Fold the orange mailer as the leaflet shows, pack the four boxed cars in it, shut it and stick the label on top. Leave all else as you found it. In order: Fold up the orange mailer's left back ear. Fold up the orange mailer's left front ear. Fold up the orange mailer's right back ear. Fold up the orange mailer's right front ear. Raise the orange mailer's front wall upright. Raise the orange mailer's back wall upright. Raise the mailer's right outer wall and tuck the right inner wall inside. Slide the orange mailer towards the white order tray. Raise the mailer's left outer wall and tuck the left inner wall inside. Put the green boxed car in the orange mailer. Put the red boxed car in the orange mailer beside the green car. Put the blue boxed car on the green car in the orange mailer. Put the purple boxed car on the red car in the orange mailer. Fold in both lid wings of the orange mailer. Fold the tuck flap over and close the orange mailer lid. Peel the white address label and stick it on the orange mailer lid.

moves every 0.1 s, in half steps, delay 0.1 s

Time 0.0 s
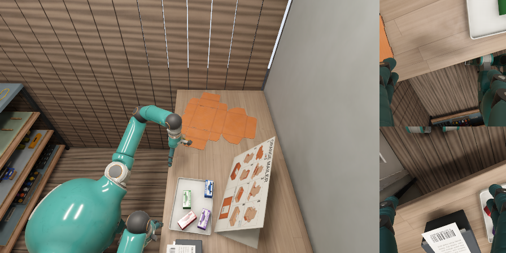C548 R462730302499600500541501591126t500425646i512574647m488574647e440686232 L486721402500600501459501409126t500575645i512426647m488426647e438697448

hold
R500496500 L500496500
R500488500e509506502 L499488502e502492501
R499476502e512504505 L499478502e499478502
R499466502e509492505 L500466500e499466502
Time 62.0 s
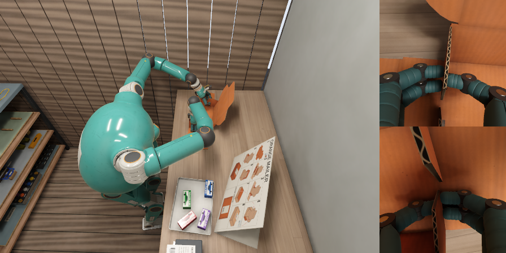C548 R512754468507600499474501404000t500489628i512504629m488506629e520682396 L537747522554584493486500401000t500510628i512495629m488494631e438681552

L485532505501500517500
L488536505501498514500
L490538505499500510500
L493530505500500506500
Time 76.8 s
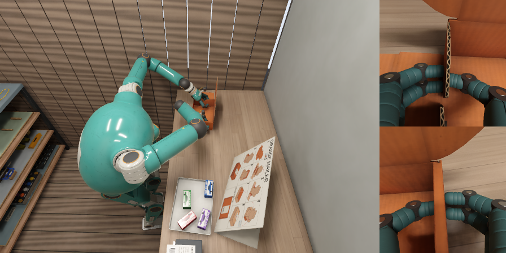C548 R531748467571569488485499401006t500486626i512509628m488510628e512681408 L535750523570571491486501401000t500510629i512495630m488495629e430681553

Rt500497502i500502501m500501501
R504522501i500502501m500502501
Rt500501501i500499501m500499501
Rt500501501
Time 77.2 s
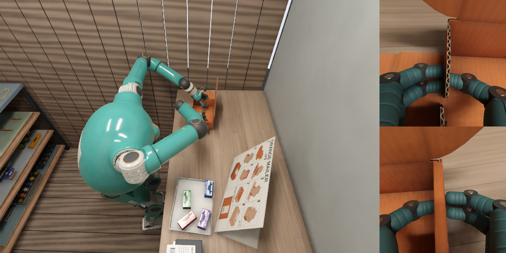C548 R530748467571570489485499401010t500484628i512511630m488511630e512681408 L535750523570571491486501401000t500510629i512495630m488495629e430681553

R504512501t500505498i500495499m500495499
R504498498t500510495i500491496m500491496
R506490500t500515491i500487493m500487493
R504492501t500514491i500488493m500488493
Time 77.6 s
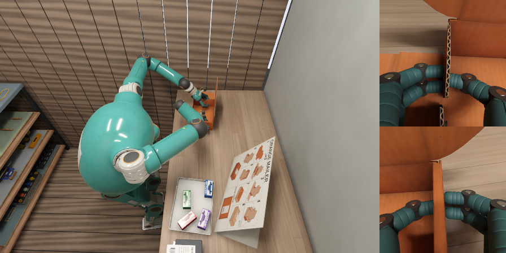C548 R530748467572569488485498401004t500487628i512508629m488508629e512681408 L535750523570571491486501401000t500510629i512496630m488495629e430681553

Rt500515491i500488493m500487493
Ri500487493
Rt500516490i500486492m500486492
Rt500516489
hold
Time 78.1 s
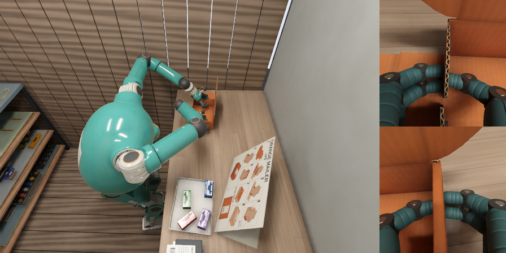C548 R530747467572568487485498401004t500487629i512507630m488508630e511680408 L535750523570571491486501401000t500510629i512495630m488495629e430681553

hold
R504502501t500513492i500489493m500489494
R504506501t500510494i500492495m500492495
R504514501501498493500t500508496i500493496m500493497
R503520503t500506497i500495497m500494497
R503518503t500504498i500496497m500496498
R503518503498500496500
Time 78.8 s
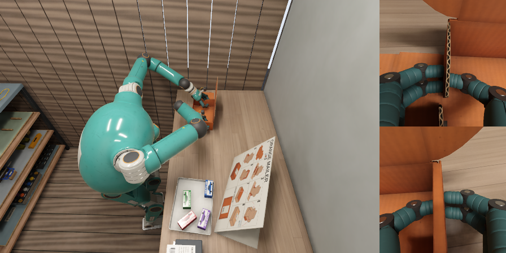C548 R531748467573568489486499401004t500487629i512508630m488508630e511681408 L535750523570571491486501401000t500510629i512495630m488495629e430681553

Ri500496498m500496498
Rt500503498
Rt500503499i500497499m500497499
R503526503495502493500t500502499
R503534503492504493500
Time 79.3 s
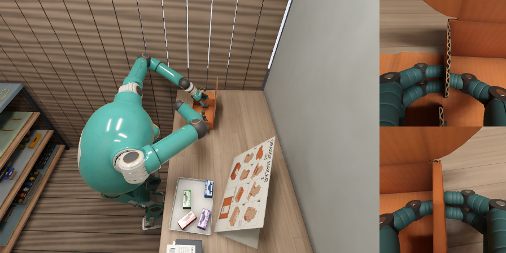C548 R531748467572568489485499401005t500486629i512508630m488509630e511681408 L535750523570571491486501401000t500510629i512495630m488495629e430681553

R503540503491506495500i500498499
R505504504500500500500m500498499 L505504504500500500500
hold
hold
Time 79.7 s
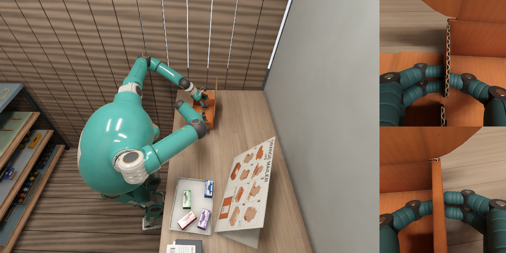C548 R531748467569571489486499401005t500486629i512508630m488509631e513681407 L535750523567574492487502401000t500510629i512495630m488495630e431680553

hold
hold
Rm500497499
hold
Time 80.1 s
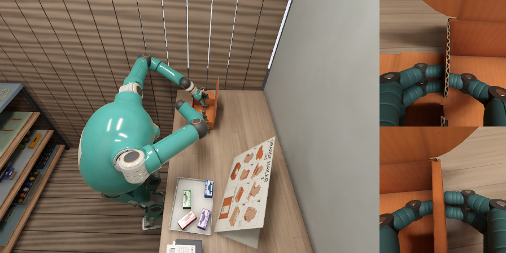C548 R531748467571569488485499401005t500486629i512509630m488509631e512681407 L535750523569572492487502401000t500510629i512495630m488495630e430680553

Rt500501500i500499500m500499500 L502520501497500492500
Rt500499500i500501500m500500499 L500536500493500486500
Rt500498500i500502500m500502500 L499542502493500486500
Rt500497500i500503500m500503500 L497544503
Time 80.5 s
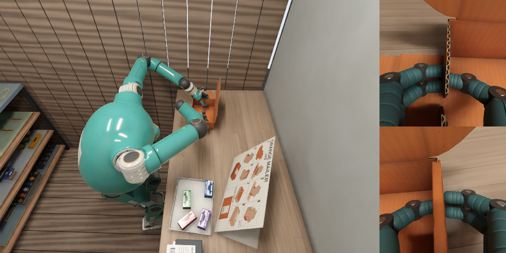C548 R531748467571569488485499401008t500485629i512510631m488510631e512681408 L536749523572569490486501401000t500510629i512495631m488495629e430681553

R500504503497502497500t500496500i500504500m500504500
R499502502495502493500t500492500i500510500m500510500
R499500502494502492500t500487500i500513500m500513500
R497498503494502492500t500487500i500511500
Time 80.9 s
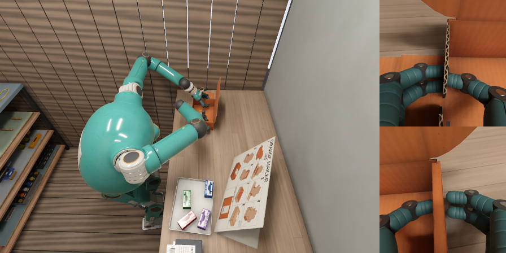C548 R531747466573567486483497401025t500476629i512518631m488519631e511681409 L536750523571570491484504401000t500510629i512495630m488495629e430680553

R496500505495502493500t500490500
R497502503497502495500
Rt500498501
Rt500500501
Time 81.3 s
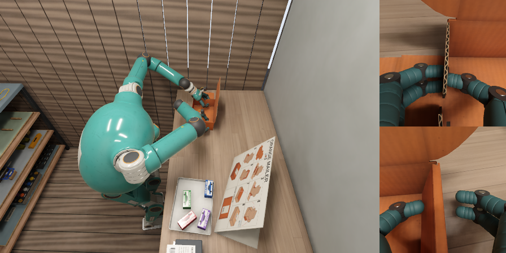C548 R531747466574565484482496402041t500466629i512525631m488525631e510681410 L536750523571570491484504401000t500510629i512495630m488495629e430680553

Rt500502501
Rt500504500
Rt500504500
Rt500505500
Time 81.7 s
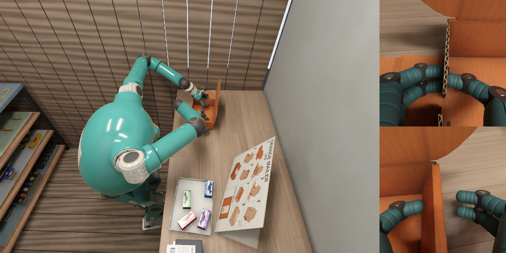C548 R531746466575565484482496402040t500468630i512525631m488525631e510681410 L536750523571570491484504401000t500510629i512495630m488495629e430680553

Rt500504499
Rt500504499
hold
Rt500503499
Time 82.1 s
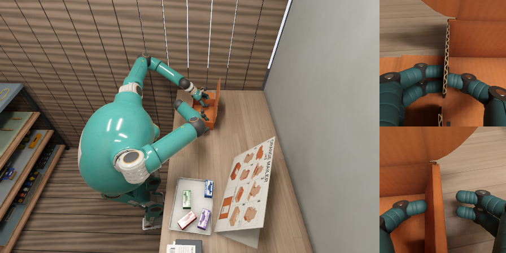C548 R531746466575565484482496402036t500471630i512525631m488525631e510681410 L536750523571570491484504401000t500510629i512495630m488495629e430680553

hold
hold
hold
R500506503t500501500i500495500m500495500 L497544500
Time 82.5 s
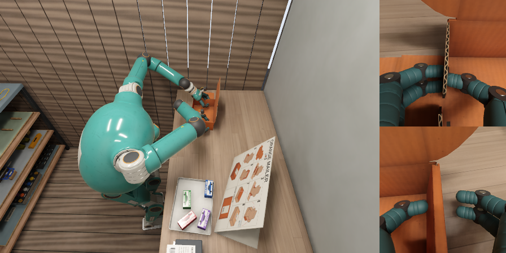C548 R531746466575565484482496402035t500472629i512525631m488525631e510681410 L536750523571570491484504401000t500510629i512495630m488495629e430680553

R502506504 L497546500
Ri500495500m500495500
R502506504i500495500m500495500
R500506506i500495500m500495500
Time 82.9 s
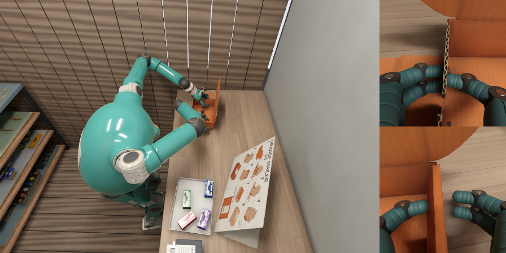C548 R531746466575565484483496402028t500473630i512518631m488519631e510681410 L536750523571570492484505401000t500510629i512495630m488495630e430680553

R502506507i500495500m500495500
Ri500495500m500495500
R502506507i500495500m500495500
Rt500499500i500495500m500495500
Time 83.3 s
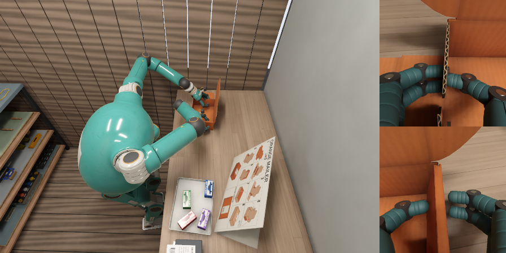C548 R531747467575565484483496402023t500473630i512513631m488513631e509681410 L536750523571570492484505401000t500510629i512495630m488495630e430680553

Ri500495500m500495500
Ri500495500m500495500
Ri500497500m500499500
Rt500512497i500495497m500495497
Rt500519492i500491493m500490493
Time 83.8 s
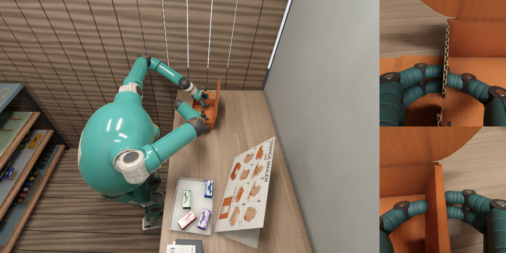C548 R531746467575565484482496402018t500474629i512509631m488510631e509681411 L536750523571570492484505401000t500510629i512495630m488495630e430680553

Rt500522489i500486490m500486490
Rt500514493m500486491
Rt500511496i500484490m500483490
hold
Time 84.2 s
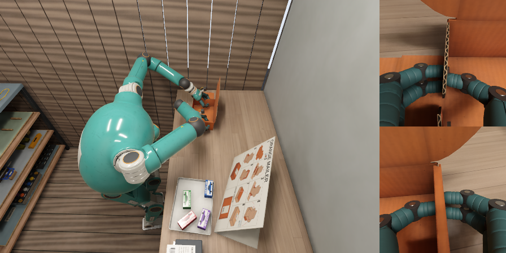C548 R531746467575565484482496402004t500486626i512507630m488507630e509681411 L536750523571570492484505401000t500510629i512495630m488495630e430680553

Ri500483490
R502506504497502500500m500483489
R502508501494504500500
R502508501496504499500
hold
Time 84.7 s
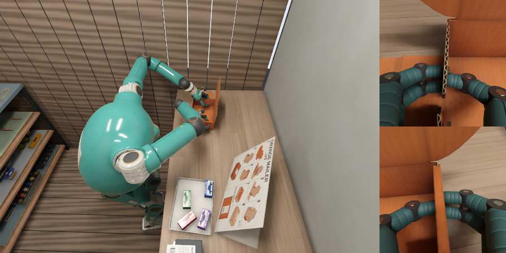C548 R531746466574564481481494402004t500485626i512506631m488506631e509681411 L536750523571570492484505401000t500510629i512495630m488495630e430680553

hold
R503512503t500509497i500488491m500488491
R503516503t500505500i500491494m500491494
R502524501t500503501i500492495m500492495
R502530501t500501502i500494496m500493496
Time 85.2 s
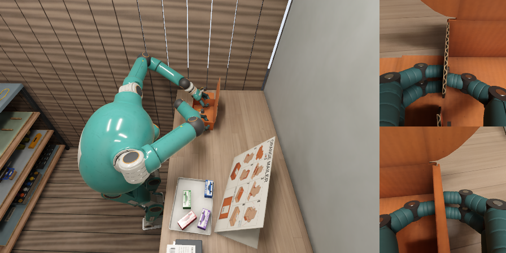C548 R531747466574564481480494402004t500484627i512506630m488506630e509681411 L536750523571570492484505401000t500510629i512495631m488495630e430680553

Rt500503499i500496498m500495498
R502528504m500496498
Rt500503499i500497499
Rt500502500m500497499
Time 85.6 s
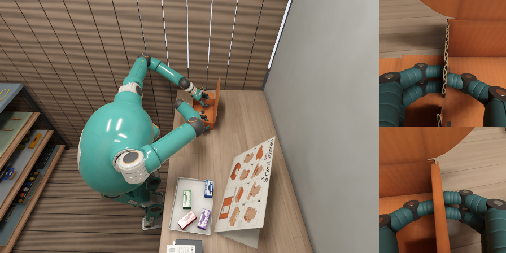C548 R531748466573566480479494402005t500484628i512506630m488506630e509682411 L536750523571570492484505401000t500510629i512495631m488495630e430680553

Rt500501500i500497499
R503528503
R503532503i500498499
R503534503m500497499
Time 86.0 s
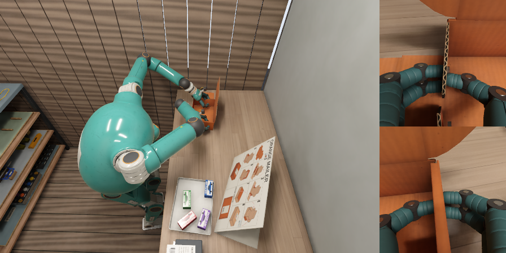C548 R531748466572566481479494402005t500484628i512506630m488507631e509682411 L535750524571570492483505402000t500510629i512495630m488495630e430680553

R503536503
R504534501
Rt500501500
hold
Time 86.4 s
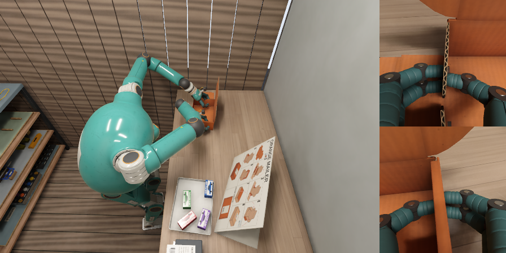C548 R531749467571568481480494402006t500484628i512507631m488507631e509683411 L535751523571569491485502401000t500510629i512495630m488495629e429681553

R505504504500500500500 L503504508507504504500
hold
R505504504
Rm500497498
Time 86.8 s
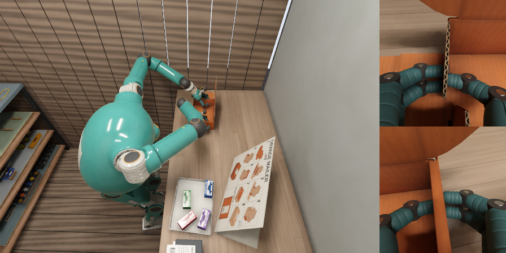C548 R532749467569570481480494402006t500484629i512507630m488507631e510682410 L535751524570571491484504401000t500510629i512495630m488495630e430680553

Rt500501499
L501506498
R502504501500498494500t500500499i500499499m500499499
R503500503499492489500t500500501i500499500m500500501
